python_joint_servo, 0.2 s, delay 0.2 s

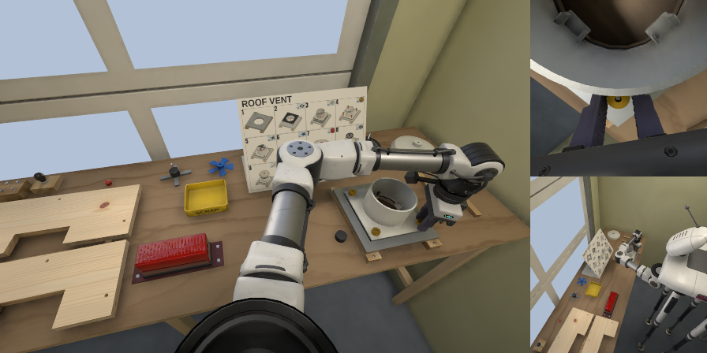R joints 12 86 88 90 -86 -92 13, 549 -469 57, 0 -1 -100, 91 -41 0, 26. Torso joints 660. Base. Camera 249 -7 601, 68 -6 -73, -9 -100 0
arm.servo_j([0.205, 1.505, 1.530, 1.563, -1.506, -1.604, 0.231])
arm.gripper.move(0.026)
torso.move(0.660)
base.move(0.000, 0.000, 0.000)

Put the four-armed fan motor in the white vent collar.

arm.servo_j([0.207, 1.525, 1.504, 1.564, -1.525, -1.630, 0.239])
arm.gripper.move(0.035)
